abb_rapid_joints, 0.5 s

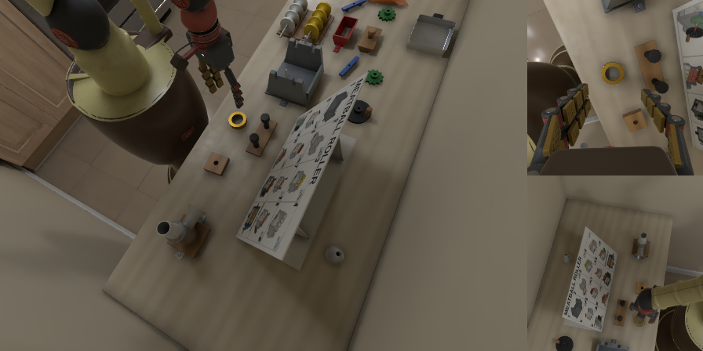R joints -19 -14 33 122 -1 39 -63, 362 114 157, 0 -2 -100, 99 -11 0, 81. Torso joints 265. Base. Camera 755 -143 698, -29 22 -93, 79 61 -10
MoveAbsJ [-19.4,-13.9,32.7,122.5,-1.3,38.7,-63.4], vmax, fine, tool0;
g_MoveTo 81.5;
Set_torso [264.9];
Set_base [0.0,0.0,0.0];

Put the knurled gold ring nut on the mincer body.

MoveAbsJ [-20.0,-6.1,40.9,120.8,0.1,24.4,-80.7], vmax, fine, tool0;
